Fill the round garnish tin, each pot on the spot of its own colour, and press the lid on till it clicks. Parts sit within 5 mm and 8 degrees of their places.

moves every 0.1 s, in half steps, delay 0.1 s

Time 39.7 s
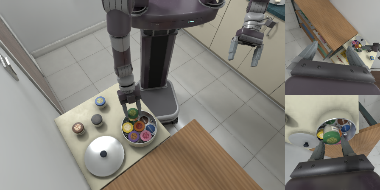C559 R494694343516587453594501533053e485576382 L608642377477553418403482516094e609546439

R498506504
R498514504
R498520504
R498524504
R499530502
R501534503
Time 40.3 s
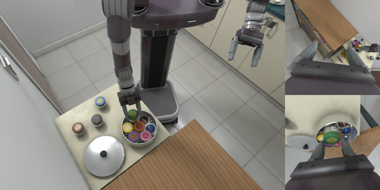C559 R494698343516587453594501533053e485580380 L608643377477553418403482516094e609546439

R501532503
R500526504
R498522504
R499516502500500500510
R499508502500500500506
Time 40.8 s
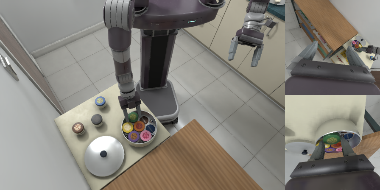C559 R494707343516587453594500533053e484589379 L608643377477553418403482516094e609546439

hold
hold
R501494503
R498478504
R493460506500502500500
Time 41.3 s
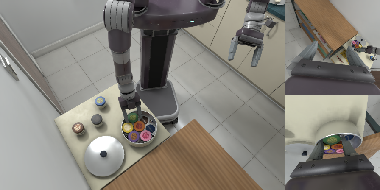C559 R494708343516587453594500533059e484590378 L608643377477553418403482516094e609546439

R480460511500512500500
R469472517500524500503
R458484521500534500500
R452492525500538500503
R450498528500538500500
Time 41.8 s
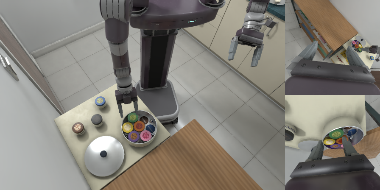C559 R487700346509587451598500518062e483582381 L608643377477553418403482516094e609546439

R450500528500536500500
R450498528499538502500
R449498530499538502503
R450498528500538500500
R453498527500538500500
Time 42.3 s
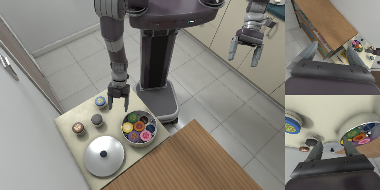C559 R472700354490587451598500479066e477581384 L608643377477553418403482516094e609546439

R456500526499538502500
R458500525499538502500e492502494 Le499500502
R460498526500538500500
R461498524500538500500
R460502526500538500500
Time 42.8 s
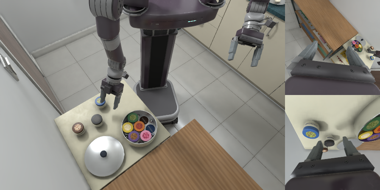C559 R461700359475586456586500450066e475581384 L608643377477553418403482516094e609546440

R460502526499536502500
R459506528501532503500
R459510528500526500500
R463514525500516500500
R469516521500508500500
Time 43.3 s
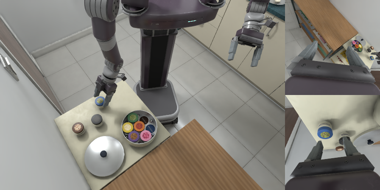C559 R450702366463586466567500426066e471583384 L608643377477553418403482516094e609546440

R484510512
hold
hold
hold
hold
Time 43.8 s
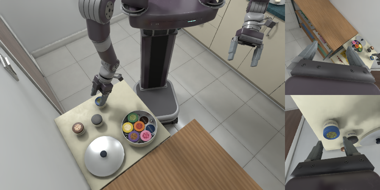C559 R446704368462586468564500423066e467586385 L608642377477553418403482516094e609546440

R501508503
R503518503
R504522502
R502520501
hold
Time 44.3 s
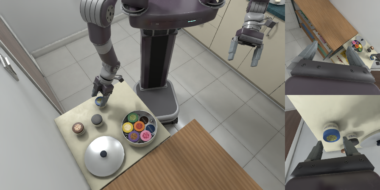C559 R446708368462586468564500423066e467589385 L608642377477553418403482516094e609546440

R500502504
hold
R501498503500500500460
R502498501500500500460
R502498501500500500460
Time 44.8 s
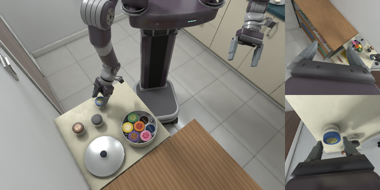C559 R446709368461586468564500423054e467591384 L608643377477553418403482516094e609546440

R499498502500500500490
R499486502500502500490
R502466501499504502490
R512444497499508502500
R525426487500514500500
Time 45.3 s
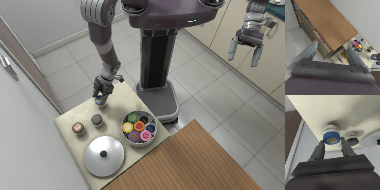C559 R447705368460586468563500422053e468588385 L608643377477553418403482516094e609546440

R546428475500518500500
R569446463500518500500
R586468455500518500500
R590486450500516500500
R592498451500514500500
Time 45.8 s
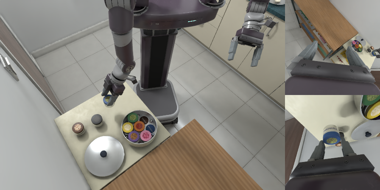C559 R463691360456586475549500413053e487573382 L608643377477553418403482516094e609546440

R592500451500514500500
R592498451498512499500
R592498451498508499500
R593498449498506499500
R592500451500506500500
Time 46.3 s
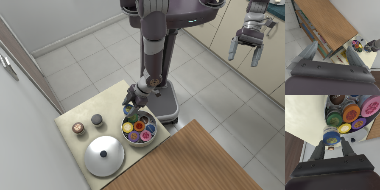C559 R489691346453586480540500408053e509575378 L608643377477553418403482516094e609546440

R587502453
R579508456499504497500
R563510467
R545510478
R525508487
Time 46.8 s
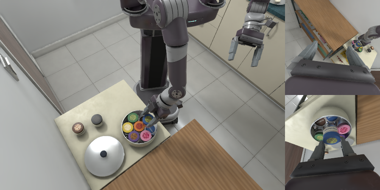C559 R510693336453586482537501407053e523583378 L608643377477553418403482516094e609546440

hold
R500498500
hold
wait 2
R498506504
R498516504
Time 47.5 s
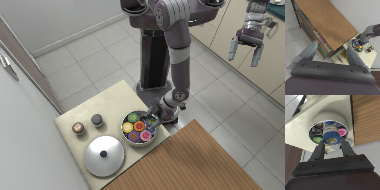C559 R513694334453586482537500407053e525586378 L608643377477553418403482516094e609546440

R498520504
R499522502
R499530502
R499536502
R499532502
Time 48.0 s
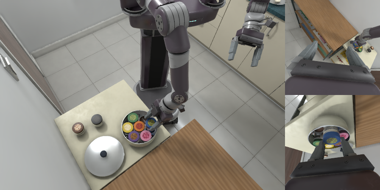C559 R513701335453586482536500407053e526594377 L608643377477553418403482516094e609546440

R499526502
R499522502
R498518504500500500510
R499508502500500500506
R499502502
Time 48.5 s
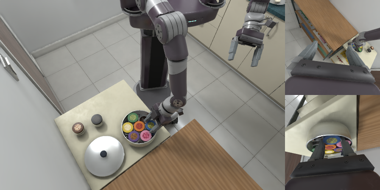C559 R513708335453586482537500407063e526599376 L608643377477553418403482516094e609546440

hold
R497496501
R495478502
R488460501
R460458502500494500500
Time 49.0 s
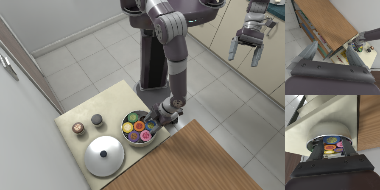C559 R513707334453586482537500407059e526597376 L608643377477553418403482516094e609546440

R429468501499488502503
R408482501499486502500
R397492500499486502500
R394498501499484502500
R394498501498484504504
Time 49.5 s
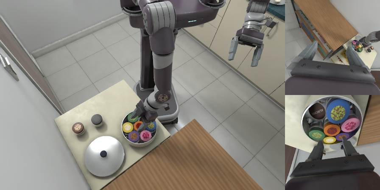C559 R494700334454586476546500411062e513588374 L608643377476553418403482516094e609546440

R394498501498484504500
R397496500497484503500
R397496500497484503500
R397498500499482502500
R395498499498482504500
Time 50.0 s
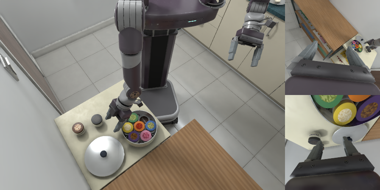C559 R466700333457585468559500419066e491586374 L608643377476553418403482516094e609546440

R397498500498482504500
R395496499497482503500
R399498501497482503500
R407504502499486502500
R420512504499488502500
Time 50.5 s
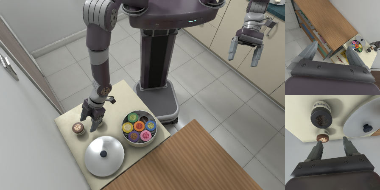C559 R438700331462583460572500430066e468588379 L608642377477553418403482516094e609546440

R440516502
R462516503499496502500
R482508501
hold
hold
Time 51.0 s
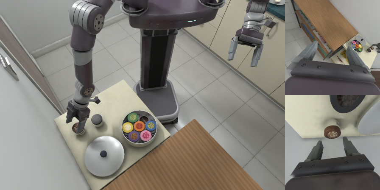C559 R423704331464583457576500435066e458594383 L607642377477553418403482516094e609546440

hold
hold
hold
hold
R504496502
hold
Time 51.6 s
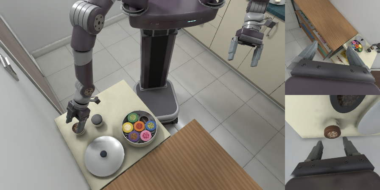C559 R423704331463583457576500435066e458594383 L608642377477553418403482516094e609546440

hold
R501498503
hold
R501504503
R504512500
R506518501
R504516500
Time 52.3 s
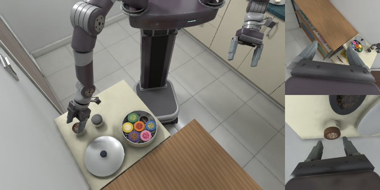C559 R424705331463583457576500435066e459596382 L608642377477553418403482516094e609546440

R502512501
hold
hold
hold
R501498503500500500460
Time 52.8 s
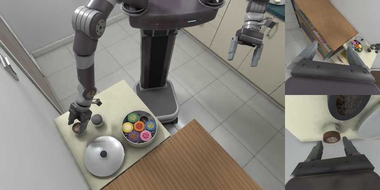C559 R424708331463583457576500435066e459598382 L608642377477553418403482516094e609546440

R501498503500500500460
R501498503500500500460
R502498501500500500490
R502486501500500500490
R504468502500498500490
R512446503500496500500
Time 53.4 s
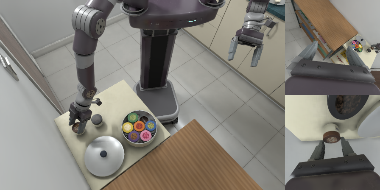C559 R425707331463583457576500435053e459598382 L608643377477553418403482516094e609546440

R528428506500494500500
R551428509500492500500
R576444512500492500500
R592466515500492500500
R601484514500492500500
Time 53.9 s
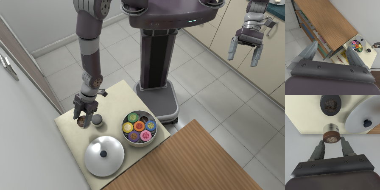C559 R437691333466583455580501440053e465581383 L608642377477553418403482516094e609546440

R603496515501492498500
R604498518501492498500
R604498518498490499500
R604500518498490499500
R606500517500490500500
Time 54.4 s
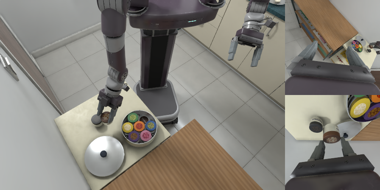C559 R464690337470582452585500447053e482576382 L608643377477553418403482516094e609546440

R605498516501490498500
R605498516501488498500
R604500518500488500500
R597504517500490500500
R589508516501492498500
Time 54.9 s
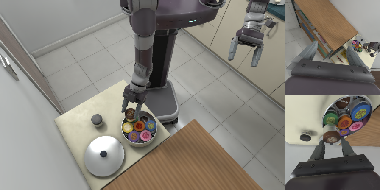C559 R492690342474582450589501455053e503575382 L608643377477553418403482516094e609546440

R571510512501494498500
R549512509
R528508506
R511502505
hold
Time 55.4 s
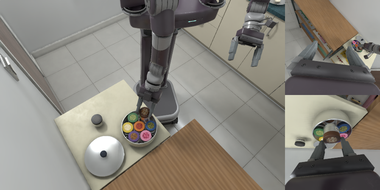C559 R506693345476583449591501458053e516577384 L608643377477553418403482516094e609546440

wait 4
R497498501
hold
R497498501
hold
hold
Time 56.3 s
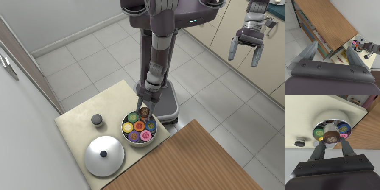C559 R506693345476583449591500458053e516577384 L608643377477553418403482516094e609546440

R497510503
R497520503
R497528503e502528486 Le499500502
R497532503
R499534502
R499536502
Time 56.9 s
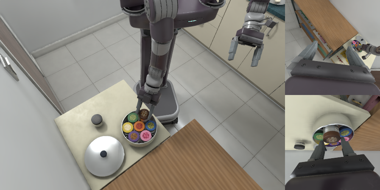C559 R505699345476583449591501458053e516583382 L608643377477553418403482516094e609546440

R498532504
R499524502500500500510
R501510503500500500506
R499498502
R496480498
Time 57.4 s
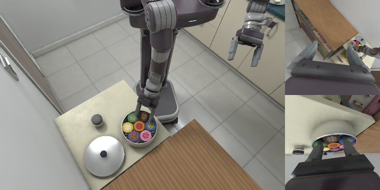C559 R506707345476583450591501458058e517591380 L608643377477553418403482516094e609546440

R488464492498500499496
R468466473498496499500
R446476454500492500496
R432486441499492502500
R426494436497492501495
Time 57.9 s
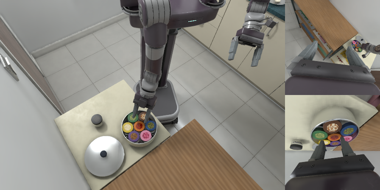C559 R500700339478583448592500460051e509585379 L608643377476553418403482516094e609546440

R426498434497490501500
R426498436497490501500
R426496436497490501500
R426496436497490501500
R426498434497490501500
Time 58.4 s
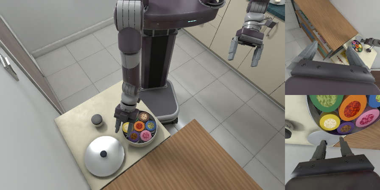C559 R480700320482582445595500469046e491588375 L608643377477553418403482516094e609546440

R428500435496490500500
R436508443497492501500
R444516453497494501500
R460520467
R476516480
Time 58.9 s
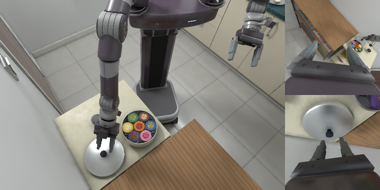C559 R462702303486581442597500477046e478598374 L608642377477553418403482516094e609546440

R491508491
hold
hold
hold
hold
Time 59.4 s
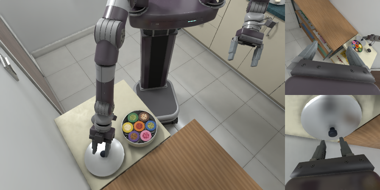C559 R459704300486580442597500477046e476603374 L608643377477553418403482516094e609546440

hold
hold
R504498502500498500500
hold
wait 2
R504510502
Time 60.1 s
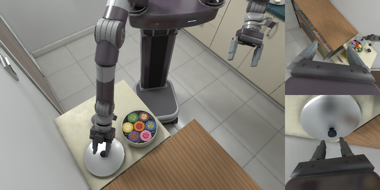C559 R460705300487580442597500478046e476603374 L608643377477553418403482516094e609546440

R506522501
R504528500
R502528501
R501526503
R500522504
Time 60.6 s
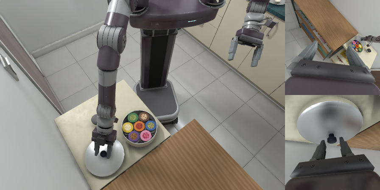C559 R460712300487580442597500478046e477611374 L608643377477553418403482516094e609546440

R500512504
R501502503
hold
R501498503500500500460
R499498502500500500460
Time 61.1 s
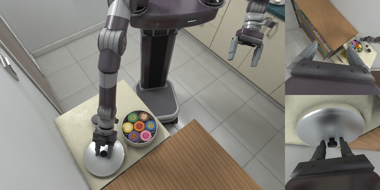C559 R460714300487580442597500478046e477613375 L608643377477553418403482516094e609546440

R499498502500500500460
hold
R501494503
R502476501
R502452501
R511428509
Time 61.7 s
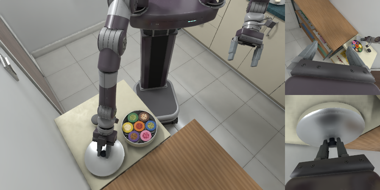C559 R461712300487580442597500478029e477611375 L608643377477553418403482516094e609546440

R527418523
R552432541
R572458554500498500500
R583480563
R586494567
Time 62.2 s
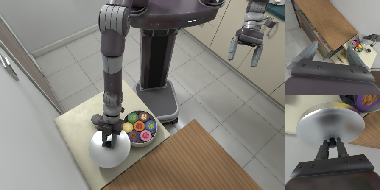C559 R470696308487580442598500478029e482590375 L608642377477553418403482516094e609546440

R588500568501498498500
R586500567
R580502562500498500500
R571506556
R555510544500498500500
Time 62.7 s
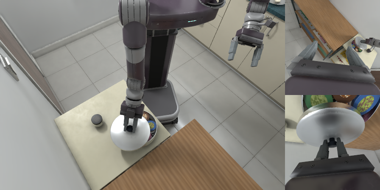C559 R492696326487580442598500479029e498584378 L608643377477553418403482516094e609546440

R535510529
R518506514
hold
hold
hold
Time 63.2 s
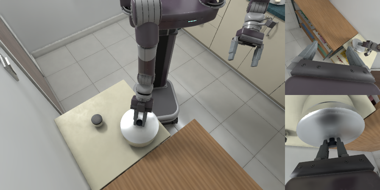C559 R501698332488580442598500480029e505585379 L608643377477553418403482516094e609546440

hold
hold
R500504504
R500512504
R499514502
R500514500
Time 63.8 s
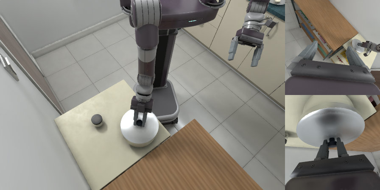C559 R501700333488580442598500480029e505586379 L608643377477553418403482516094e609546440

R499516502
R499516502
R499514502
R500516500
R498524499
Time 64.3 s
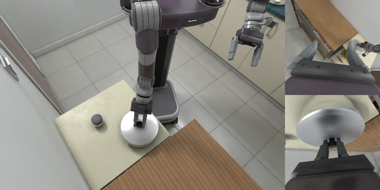C559 R501704332488580441598500480029e505590378 L608642377477553418403482516094e609546440

R497528497
R498528495
hold
R499520497
R500510500
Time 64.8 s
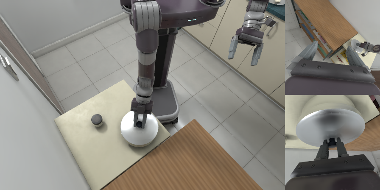C559 R501704332487579440598500480029e505592378 L608642378477552418403482516094e609546440

R499502502
R500496504
R500494504
hold
hold
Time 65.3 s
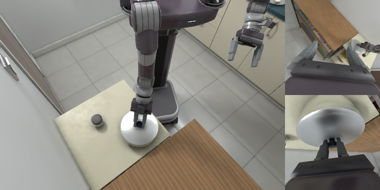C559 R501704332488580442598500480029e505590379 L608643377477553418403482516094e609546440

R501494503500500500516
hold
R500496504
hold
R500492504500500500510
